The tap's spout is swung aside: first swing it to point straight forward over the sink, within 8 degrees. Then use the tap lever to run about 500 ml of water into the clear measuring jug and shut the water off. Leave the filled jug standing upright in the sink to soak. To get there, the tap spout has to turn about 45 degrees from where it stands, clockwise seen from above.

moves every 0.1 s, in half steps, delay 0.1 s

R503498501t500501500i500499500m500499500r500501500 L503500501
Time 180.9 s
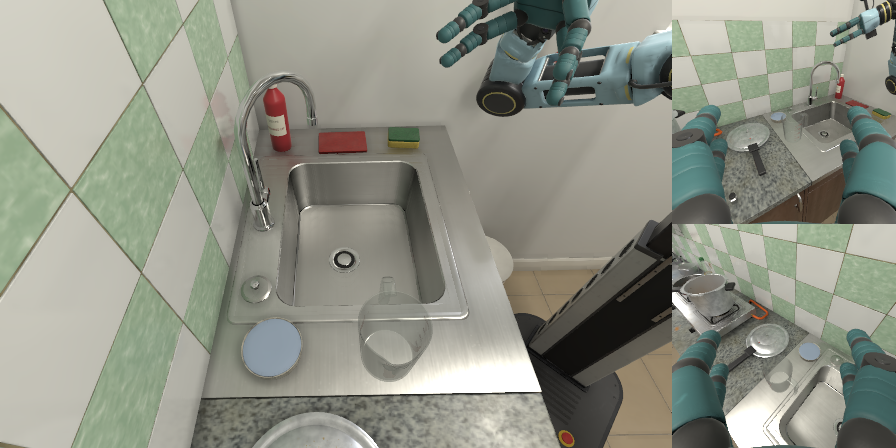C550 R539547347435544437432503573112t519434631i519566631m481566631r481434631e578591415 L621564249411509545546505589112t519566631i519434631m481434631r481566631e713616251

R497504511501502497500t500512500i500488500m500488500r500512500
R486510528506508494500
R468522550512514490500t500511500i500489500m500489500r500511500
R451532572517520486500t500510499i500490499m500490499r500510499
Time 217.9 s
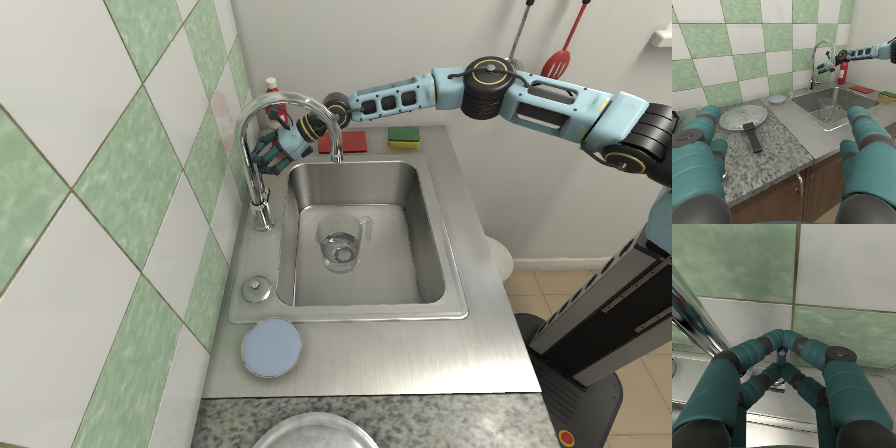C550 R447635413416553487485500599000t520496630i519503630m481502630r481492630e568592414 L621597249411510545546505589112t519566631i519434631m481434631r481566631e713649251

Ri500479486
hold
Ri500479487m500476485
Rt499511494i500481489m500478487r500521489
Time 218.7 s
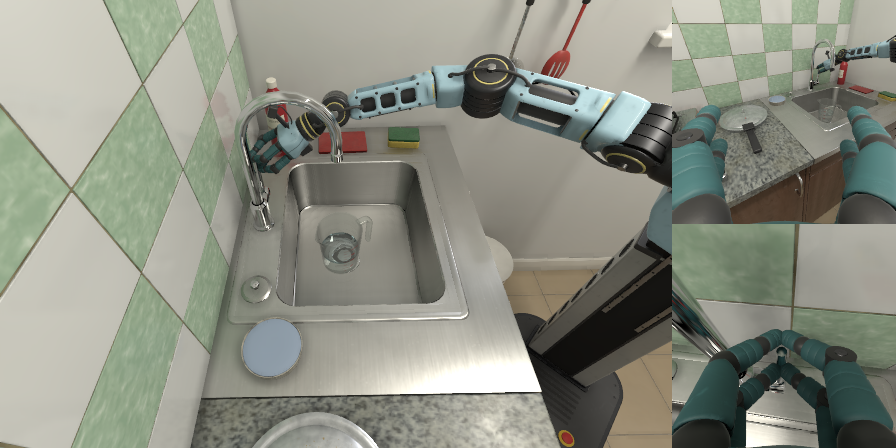C550 R447633413415552487485501599002t519488633i519507632m481505632r481488632e568592415 L622597249411509545546505589112t519566631i519434631m481434631r481566631e713649251

R513508469498494501500t500465494m500545493r500460494e517558522
R522494485498496501500t500478494i500520495m500522494r500481495e529584524
R532484496501500502500t499476493i500508497r500480494e532582528
R539470503t498471491m500502499r500479493e534572527
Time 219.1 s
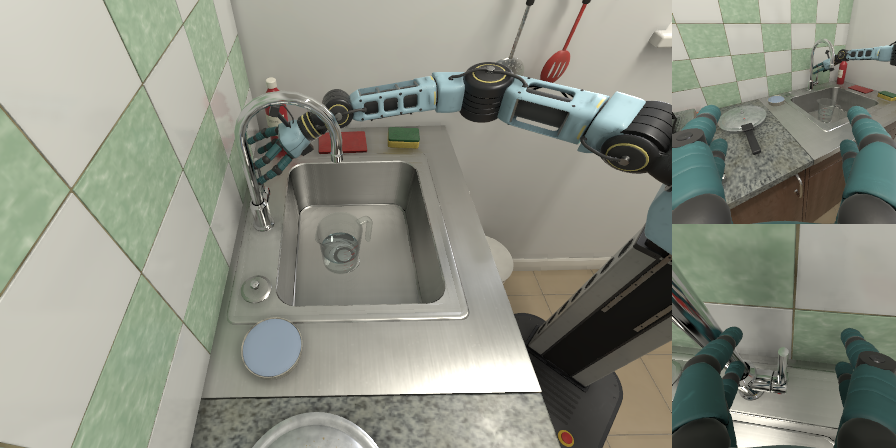C550 R448634412415551485484503599093t520454636i519563633m481564632r481449635e571598418 L621597251412510546546505589112t519566631i519434631m481434631r481566631e713649251

R563464505504500501500t498468489r500492497
R592460511t499465487r500499500
R615472527503494497500t500463484r500503501
R625494551504494492500t501494497
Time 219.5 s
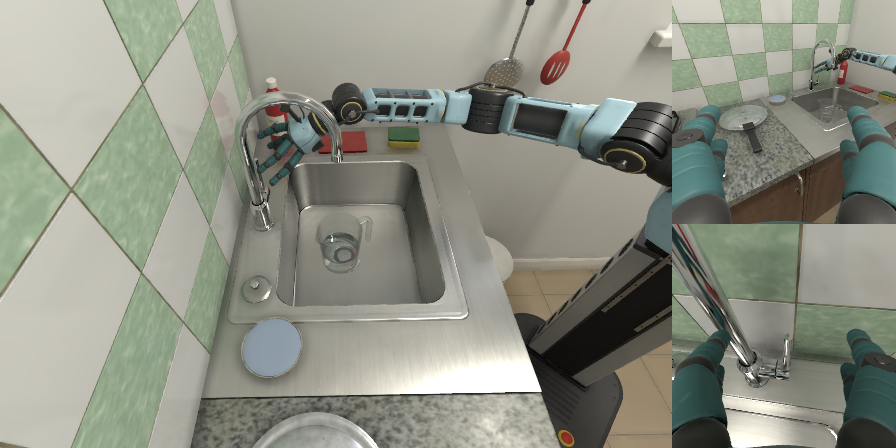C550 R455630411415551485484502599112t517431630i519566631m481566631r481431630e578611423 L622597248411509545545505589112t519566631i519434631m481434631r481566631e714649251

R630512568503492491500t501510505
R635520569505492488500t501515508
R637522562505490488500
R636520552505490488500
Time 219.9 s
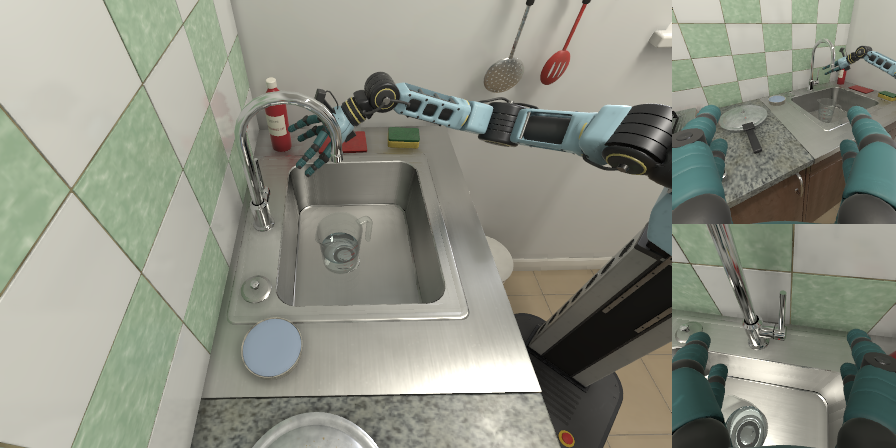C550 R475630419418554483481501598112t519429629i519566631m481566631r481434631e593624428 L621597249411510545546505589112t519566631i519434631m481434631r481566631e713649251

R630520545505490488500
R619520538504490486500
R599518534503490489500
R575514527503492491500
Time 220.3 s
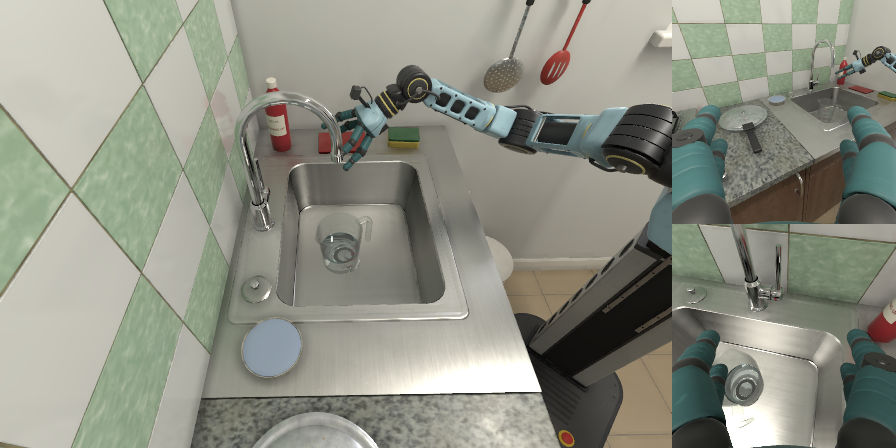C550 R495634426422559481476500597112t519433631i519566631m481566631r481434631e609631431 L621597249411509545546505589112t519566631i519434631m481434631r481566631e713649251

R550508518
hold
hold
hold
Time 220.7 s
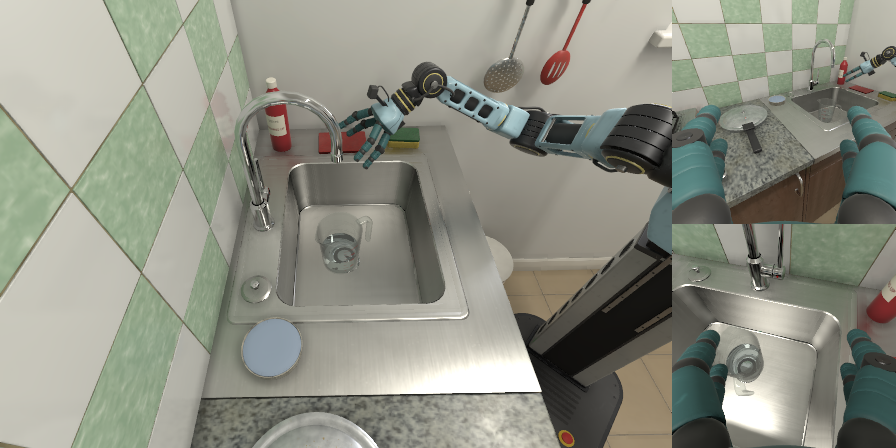C550 R505636430425563479472499596112t519433631i519566631m481566631r481434631e616632431 L621597249411510545546505589112t519566631i519434631m481434631r481566631e713649251

hold
hold
hold
hold
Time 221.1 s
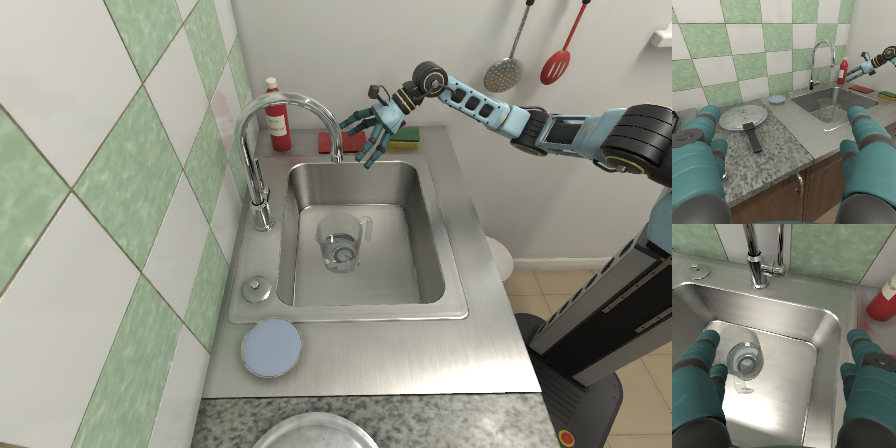C550 R505636430425563479472500596112t519433631i519566631m481566631r481434631e616632431 L621597249411510545546505589112t519566631i519434631m481434631r481566631e713649251

hold
hold
hold
hold
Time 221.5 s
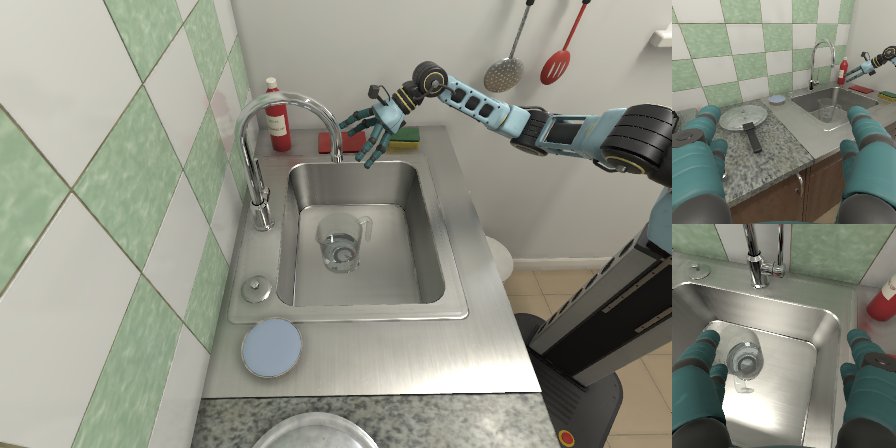C550 R505636430425563479472500596112t519433631i519566631m481566631r481434631e616632431 L621597249411510545546505589112t519566631i519434631m481434631r481566631e713649251

hold
hold
hold
hold
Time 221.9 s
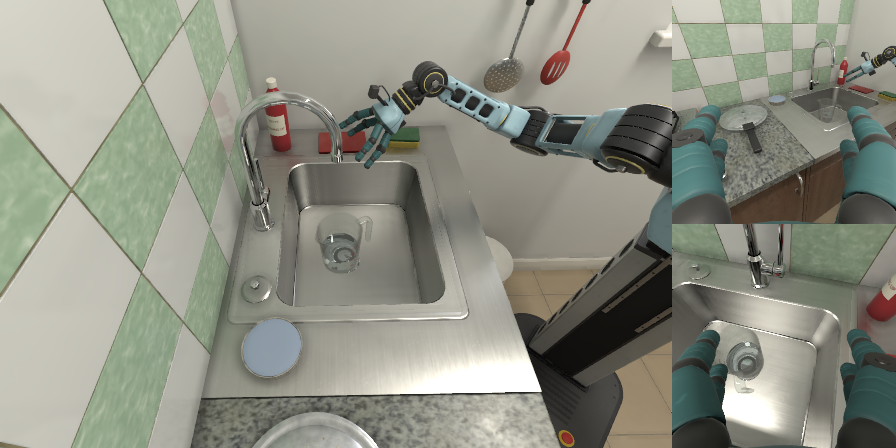C550 R505636430425563479472500596112t519433631i519566631m481566631r481434631e616632431 L621597249411510545546505589112t519566631i519434631m481434631r481566631e713649251

hold
hold
hold
hold
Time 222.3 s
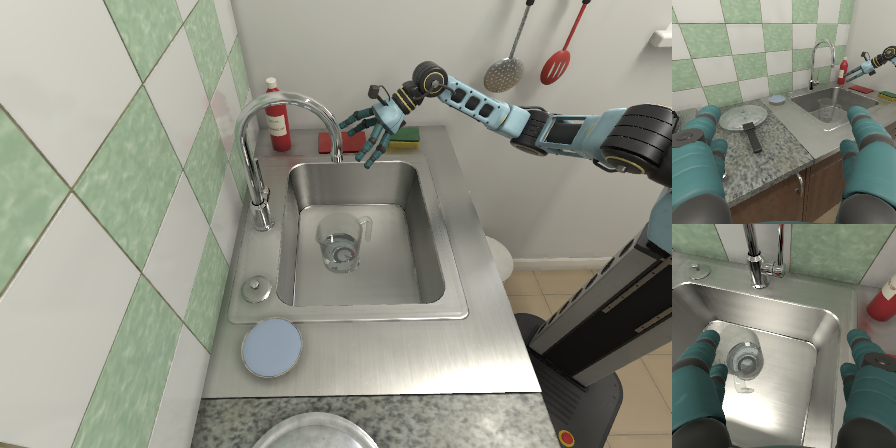C550 R505636430425563479472500596112t519433631i519566631m481566631r481434631e616632431 L621597249411510545546505589112t519566631i519434631m481434631r481566631e713649251

done
